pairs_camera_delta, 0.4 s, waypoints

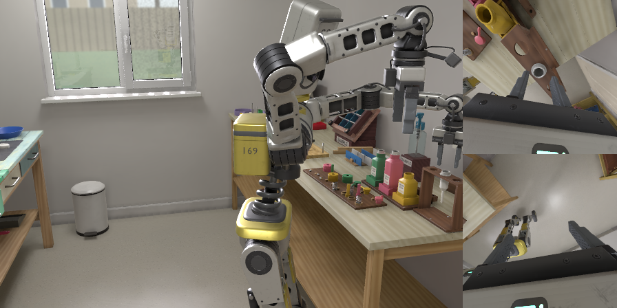R 371 -70 939, 1 96 28, -18 28 -94, 110. L 752 31 1505, 1 96 28, 79 16 -59, 43. Base. Camera 1534, -1 -96 -28

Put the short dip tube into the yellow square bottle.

R: position x=+0 y=+0 z=+0 | L: position x=-1 y=+27 z=+10 rotation rx=-0.1 ry=+0.0 rz=-0.1 | base forward=+0 left=+0 turn_left=+0.0
